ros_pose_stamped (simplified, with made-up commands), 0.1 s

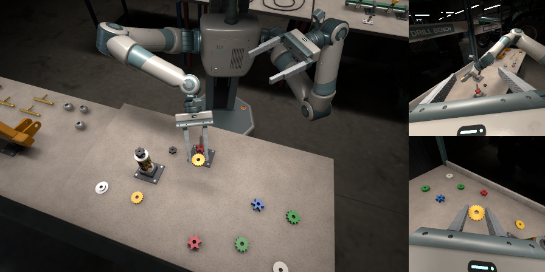R 744 -164 191, 77 9 -63, 12 -99 0, 50. L 526 50 421, 34 -90 -26, -93 -36 1, 128. Base. Camera 1107 -151 872, -56 1 -83, 2 100 0
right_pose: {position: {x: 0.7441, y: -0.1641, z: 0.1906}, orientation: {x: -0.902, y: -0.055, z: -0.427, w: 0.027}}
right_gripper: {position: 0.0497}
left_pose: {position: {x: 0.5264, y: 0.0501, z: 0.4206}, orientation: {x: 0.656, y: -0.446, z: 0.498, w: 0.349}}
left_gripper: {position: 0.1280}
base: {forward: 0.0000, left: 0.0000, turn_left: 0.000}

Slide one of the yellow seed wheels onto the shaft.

right_pose: {position: {x: 0.6865, y: -0.1588, z: 0.2086}, orientation: {x: -0.905, y: -0.030, z: -0.423, w: 0.017}}
right_gripper: {position: 0.0451}
left_pose: {position: {x: 0.5263, y: 0.0499, z: 0.4204}, orientation: {x: 0.656, y: -0.446, z: 0.499, w: 0.349}}
